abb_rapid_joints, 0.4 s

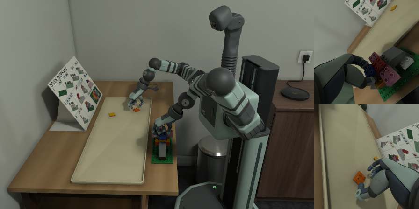R joints 136 104 64 125 75 3 -83, 377 -397 805, -1 0 -100, 96 27 -1, 27, tips 13 12 91, 13 66 92, 5 36 63, -8 34 56. L joints 144 18 74 141 61 2 16, 356 27 890, 0 1 -100, -95 31 1, 26, tips 13 -20 104, 20 -58 105, 6 -58 105, -8 -36 47. Torso joints 572. Base. Camera 674 980 1586, -26 -84 -48, -96 29 0
T_ROB_R: MoveAbsJ [135.5,104.4,63.8,125.3,74.6,2.8,-82.6], vmax, fine, tool0;
T_ROB_R: g_MoveTo 26.8;
T_ROB_R: Set_thumb [13.2,12.1,90.7];
T_ROB_R: Set_index [13.2,66.5,91.6];
T_ROB_R: Set_middle [5.3,36.5,62.6];
T_ROB_R: Set_ring [-8.1,33.5,55.5];
T_ROB_L: MoveAbsJ [143.6,17.5,73.8,140.5,61.3,2.4,16.4], vmax, fine, tool0;
T_ROB_L: g_MoveTo 25.7;
T_ROB_L: Set_thumb [12.8,-19.8,104.2];
T_ROB_L: Set_index [19.5,-58.0,104.9];
T_ROB_L: Set_middle [5.8,-58.3,104.8];
T_ROB_L: Set_ring [-8.3,-35.9,47.2];
Set_torso [572.1];
Set_base [0.0,0.0,0.0];

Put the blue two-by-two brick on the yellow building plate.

T_ROB_R: MoveAbsJ [135.5,104.3,63.8,125.2,74.6,2.8,-82.6], vmax, fine, tool0;
T_ROB_R: g_MoveTo 26.5;
T_ROB_R: Set_thumb [13.0,12.3,90.7];
T_ROB_R: Set_index [13.1,66.6,91.6];
T_ROB_R: Set_middle [5.2,36.5,62.7];
T_ROB_R: Set_ring [-8.2,33.5,55.6];
T_ROB_L: MoveAbsJ [142.9,16.6,72.9,140.3,61.3,3.8,16.5], vmax, fine, tool0;
T_ROB_L: g_MoveTo 11.2;
T_ROB_L: Set_thumb [15.7,-46.3,94.6];
T_ROB_L: Set_index [18.0,-43.7,100.4];
T_ROB_L: Set_middle [5.0,-45.1,99.9];
T_ROB_L: Set_ring [-8.3,-35.9,47.1];
Set_base [0.1,0.0,0.0];
